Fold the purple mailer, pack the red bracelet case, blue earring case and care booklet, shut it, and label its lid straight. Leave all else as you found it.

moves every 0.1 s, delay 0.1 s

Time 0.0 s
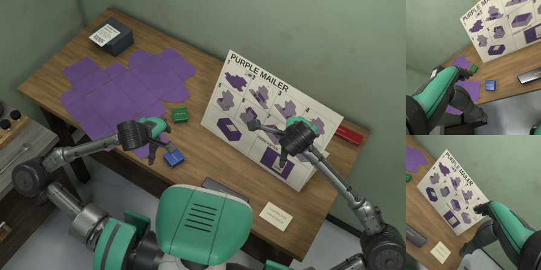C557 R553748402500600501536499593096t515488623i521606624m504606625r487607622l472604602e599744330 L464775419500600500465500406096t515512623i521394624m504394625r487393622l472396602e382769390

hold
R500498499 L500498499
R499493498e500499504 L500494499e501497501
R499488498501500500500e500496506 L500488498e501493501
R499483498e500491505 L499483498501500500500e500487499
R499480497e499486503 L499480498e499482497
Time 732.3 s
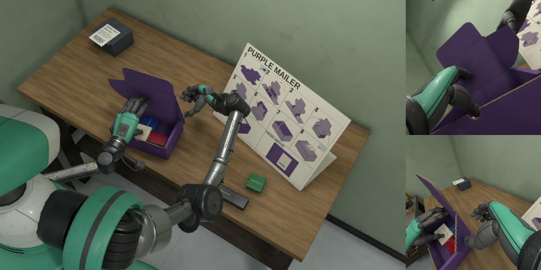C557 R482788466426567492489500599055t513513624i521583625m504583625r487583622l472586609e495759366 L446805465530559575478581445096t515511623i521396625m504395625r487393622l472396602e347785386

R475500501500491500500t503494500i499500500m500499500r500501500l500499500 Lt503513495m500497500
R478500502500499500500t504497500i500499500m500499500r500499500l500498500
R483500503499505500500t502505500i500496500m500496500r500496500l500496500 Lm499496500
R488501502499508500500t502502500i501500500m500499500
R492500502500508500500t501509500i500497500m500499500r500495500l500496500
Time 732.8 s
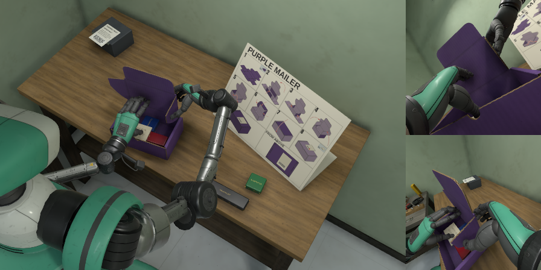C557 R471788466427567487483500599060t514507624i521582625m504582625r488583622l473584609e492759368 L446805465530559575478581445096t515511623i521396625m504394625r487393622l472396602e347785386

R494500502500508500500l500497500
R495500503500509500500t501509500i500496500m500497500r500496500l500496500 Lt503514494m500498500
R496501503500509500500t501507500i500496500m500496500r500496500l500496500
R497501503500508500500t501506500i500496500m500496500r500496500l500496500e503506489
R498501503500509500500t501506500i500495500m500496500r500496500l500496500 Lm501500500
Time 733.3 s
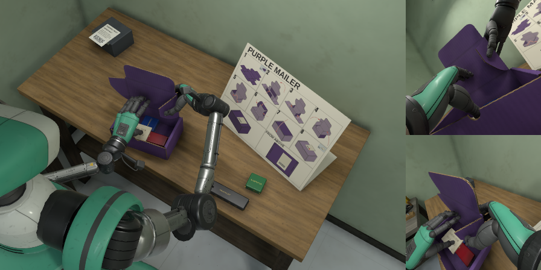C557 R468788467426567499498500600047t514516624i521578625m504579625r488576622l473578609e492765362 L446805465530559575478581445096t515512623i521396625m504392625r487393622l472396602e347785386

R498501503500509500500t502507499i500495499m500496499r500496500l500496500
R498500503500509500500t501509499i500494499m500495499r500496500l500496500 Lm500502500
R498500502500510500500t501509499i500495500m500495500r500496500l500496500 Lt503512495
R499500502501510500500t501509499i500495500m500496500r500496500l500497500 Lt503511495
R499501502500510500500t502509499i500494500m500495500r500496500l500497500 Lt503510496
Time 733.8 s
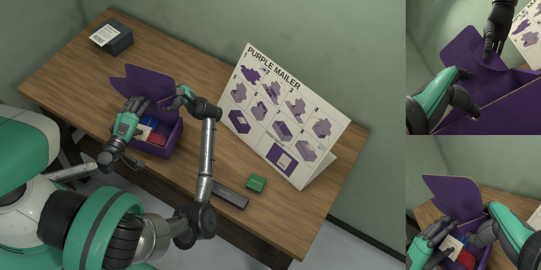C557 R467788469427567511515500599030t514526623i521570625m504572625r488570622l472571609e492768356 L446805466530559575478581445096t515512623i521396625m504393625r487393622l472396602e347785386

R499500503500509500500t502509498i500493498m500495499r500496500l500496500 Lt503509496
R499500503500509500500t501510498i500493498m500495499r500496500l500495500
R500500503500509500500t501509498i499493499m500495500r500496500l500496500
R500500503500508500500t501509498i499493499m500496500l500497500 Lt502510496
R501500503500507500500t501509498i500493499m500496500r500497500l500497500
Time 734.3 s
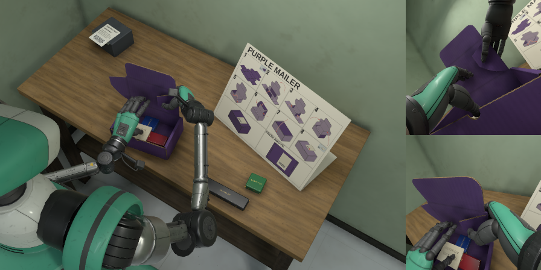C557 R467788470430567524532500595013t515535622i521562624m504564624r488563622l472565609e492771352 L446806466530559575478580445096t516511623i521396625m504393625r487393622l472396602e347785386

R501500502500506500500t501510497i500492498m500496499r500496500l500496500
Rt501509497i500492498m500495499r500496500l500496500
Rt501509497r500497500
Rt501512496i500491497m500496499r500497500l500498500 Lt502510496
Rt501514495i500491497r500496498
Rt502516494i499489497m500495499r500495498l500498500
Rt502517493i499488496m500494498
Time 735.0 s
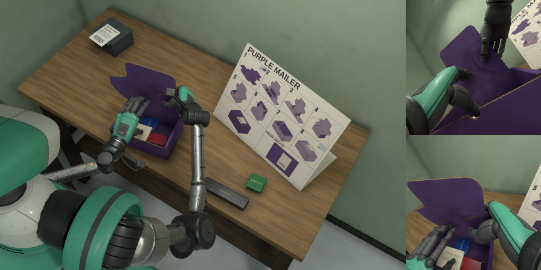C557 R467788471432567528538500592005t515539622i521558624m504559624r487558622l472559609e491772351 L446806466530559575478581445096t516511623i521396625m504393625r487393622l472396602e347785386

R501500500500499500500t501509497i500494498m500497499r500498499 Lt502509496
R501500500500496500500t500500499i501501500m500501500r500501500l500501500
R501500499500495501500t500501500r501500500
R501500499500494501500t500500499r500501500l500502500
R502500499500494500500t500501499i500499499r500500501l500501500 Lt501509496
R502501499500494500500t500501499i500500499m500501499r500501500l500501500 Lt502508496
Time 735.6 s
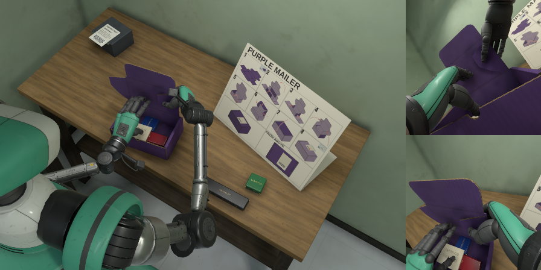C557 R467788471429567524532500595008t515537622i522560625m504560624r488559622l472560609e491771352 L446806466530559575478581445096t516510623i521396625m504393625r487393622l472396602e347785386

R502501498499494500500t500497500i500504499m500505499r500505500l500505500
R503500498499494500500t500489501i499509500m500510500r500512499l500511500 Lt502507497
R503500498500494500500t500489502m500507501r500510500l500509500 Lt502507497
R503500499500494500500t500486502i499509501m500507502r500509500l501510500 Lt502506497
R503501499500494500500t500488501m500505501r500505500
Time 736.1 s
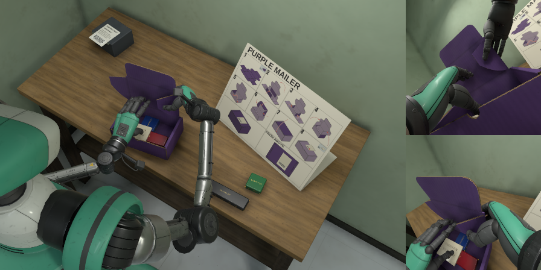C557 R468788469427567516521500598027t515527623i521569624m504568624r487569622l472569610e493769354 L446806466530559575478581445096t516510623i521396625m504393625r487393622l472396602e347785386

R503500499500494500500t500488500i500505500m500506500r500505500l501507500
R503500498500494500500t500492500i500503500r500504500
R503500498500494500500t501493500i500504500m500505500r500505500l500505499
R505500498500494500500t501493500i500505501m500506501r500506500l500506500
R507499498500495500500
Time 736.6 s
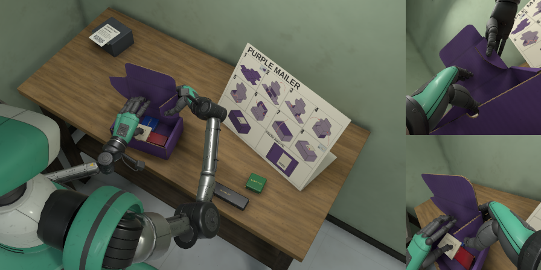C557 R470789468426567507510500600051t515511624i521577625m504576625r487577622l473579609e493767357 L446806466530559575478581445096t516509622i521396625m504393625r487393622l472396602e347785386

R512500496500496500500t500499500i500505500m500505500r500505500l500504500
R519500494t500503500l500503500
R525497487500501497500t500502500i500505499m500504499r500504500l500503500
R528493474499503492500i500503500m500503500l500503500
R528490463498505487500t500498500i500503500m500504500r500504500l500502500
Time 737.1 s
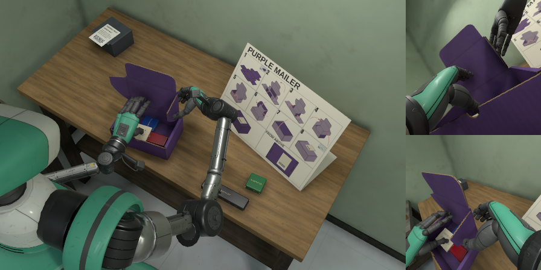C557 R478788464427568504505500600061t515508624i521584625m504584625r487584622l472587609e496765356 L446806466530559575478581445096t517509622i521396625m504393625r487393622l472396602e347785386

R527487458499506485500l500502499e528492453
R520490466499504487500
R509495484
R502499497
hold
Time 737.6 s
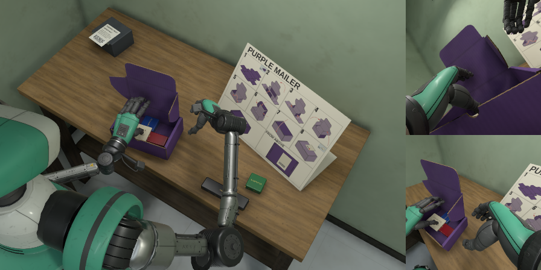C557 R489784448443582508512499599066t515506624i521587625m504587625r487588622l473587610e507762338 L446806465530559575478581445096t517509622i521396625m504393625r487393622l472396602e347785386

hold
Lt500506498
R497500495501502496500t500499500i500502500m500501500r500501500l499504499 L498495497497500501500t500504499i499500500m500503500r500502500l500501501
R490501487504505490500 L497480494492499503500
R484500480506506485500t500498500i500502500m500502500r500502500l499505498 L494467491489500505500t499497502i500503500m500505500r500504500l500503502
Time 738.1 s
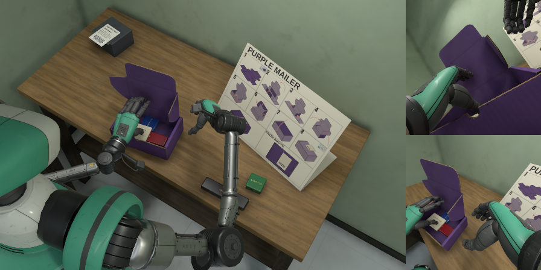C557 R489784447445583508513499599066t515506624i521587625m504588625r487588622l473587610e507762336 L445806465530561573477579443096t517512622i521396625m504394625r487394622l472396603e346785385

R482499477507506484500t500498500l500503499 L491464489487501506500t498489504i500504501m500501500
R482500477507506484500t500497500i500502500m500502500r500502500l500503499 L485470490487503506500t498495502i500502500m500502500r500501500l500499500e487497505
R482501478507506484500 L479476492487505506500t499494502i500503501m500502500r500503500l500502501
R480501481506506484500t500497500i500503500m500503500r500502500l500503499 L474482493487507507500t500484503i500509502m500506501r500506500l500504502
R478502483506507484500 L472485493487508507500t500499500i500504500m500504500r500504500l500501501
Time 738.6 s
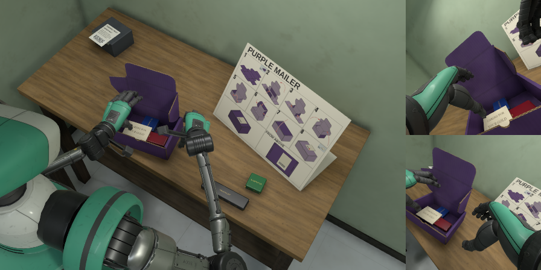C557 R482785436472593524522482596072t515503624i521590625m503590625r487591622l472592608e508762320 L439791459525579556468562428090t515505625i521401626m504399625r488398622l472398604e340784385

R473503489506507485500t500496500i500504500m501504500r500504500l500503499 L471486495487508506500t500504498m500505500r500504500l500501501
R465505497507508486500t500497500 L472488497486507505500t500507498m500504500r500504500l500503501
R458507507507509487500t500496500i500504500m500504500r500505500l500503498 L474491502486506503500t500500499i500502499m500505500r500504500l500504502
R454508516506510489500t500497500m500503500l500503499 L476494509486505501500t500497500m500504500r500504500l500501501
R456507521507509490500t500496500i500504500m500504500r500504500l500504498 L478496516486504498500t500497500i500504500m500505500r500504500l500505502
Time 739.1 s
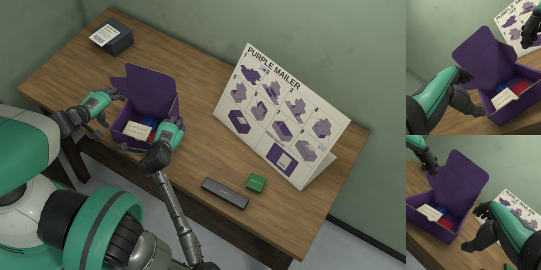C557 R466787433502593538529464589082t515498624i521595625m504595625r487596622l472596607e494774318 L424785456522592532452539421081t515502625i521406626m504407626r488406622l472403606e326778393

R464505524508507491500t500497500i500503500m500504500r500503500 L480499522486502495500t500497500i500505500m500504500r500504500l500504502
R477504526510505492500t500496500i500504500m500504500r500504500l500504498e474510522 L482501525486501494500t500492500i500505500m500505500r500505500l500505502
R492502528512503493500t500497500i500503500m500504500r500504500 L484502528486500493500t500497500i500504500r500504500l500503501
R504504530514501493500t500496499i500503499m500504500r500504499l500503498 L484503529486500492500t500497500i500505500m500505500r500505500l500505501
R510509532515500493500i500503499m500504500r500503499l500502499 L484503530487500491500t500498500r500504500l500504500
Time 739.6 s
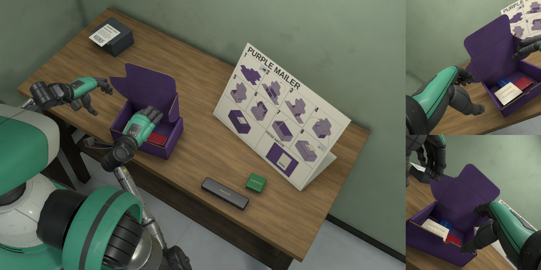C557 R451789447521584551532445577095t515492624i521602625m504601625r487602622l472601604e476784331 L414784467531595507451522415066t515495625i521413625m504414626r488413622l472410609e320772400

R511516529516500494500t500497499i500503499m500504500r500503500l500503498 L483503529487500492500t500492500i500505500m500505500r500505500l500503500
R510523523516500494500m500502500 L483503530487499492500t500495500m500502500l500503500
R507526516513500495500i500501500e498499505 L485504532486499491500t501483498i500510499m500506499r500504500l500505500
R504524509508499497500 L489505536486499490500t500499500i500503500m500503500r500503500l500503500
R503521504505499498500 L498505540487498489500t500499500i500502500l500502500
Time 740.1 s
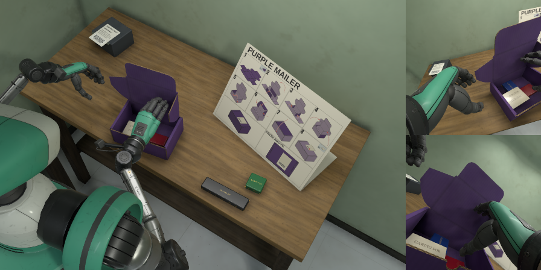C557 R456798461530565570525424559096t515488623i521606624m504606625r487606622l473602604e473784335 L406786483546588484454507411050t515485625i521421625m504420625r488419622l473418610e320768406

R502521502503500499500 L509505544489496488500t499503500i500498500
R501515502502500499500 L518506544492495487500t500501500i500498500m500499500r500499500l500499500
R501507501 L524506542494495488500
L528505529496497491500t500502500i500498500m500499500
R501501500 L531504509499501495500t500501500r500499500
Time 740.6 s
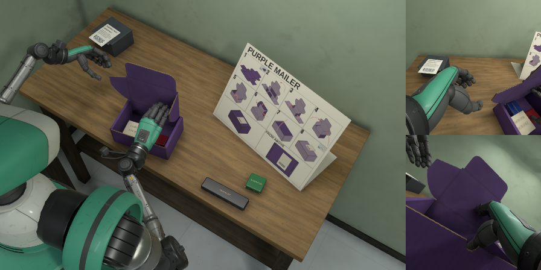C557 R457806463531559574523420555096t515489623i521606624m504606625r487606622l473602604e473784337 L411788505565570471460500408049t515485625i521421625m504421626r488420622l473418610e338763420

Rt500499500 L530504494500503499500t500501500m500499500l500499500
L529503488500504500500
Rt500498499 L522502490500504500500
L510501495
Rt500497499 L502500498
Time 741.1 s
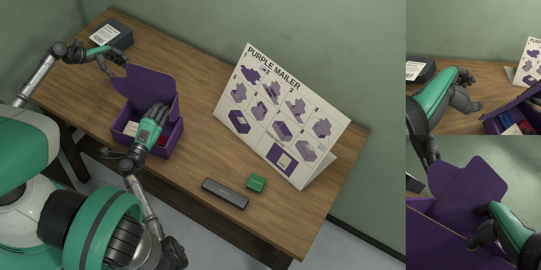C557 R457806463531560574523420555096t515489624i521606624m504606625r487606622l473602604e473783337 L426790504567566466455500411051t515486625i521420625m504420626r488420622l473417610e349762422

hold
Rt500496499m500501500
hold
hold
L501501501
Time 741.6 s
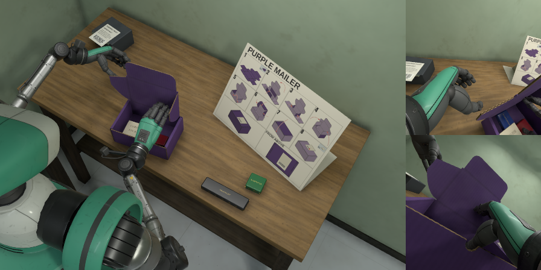C557 R457806463531560574523420555096t515489623i521606624m504606625r487606622l473602603e473783337 L427790503566567466454500411051t515486625i521420625m504420626r488420622l473417610e349762422

hold
Rt500496499
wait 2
R500503500
R500505500
R500506500t500495498l499502499
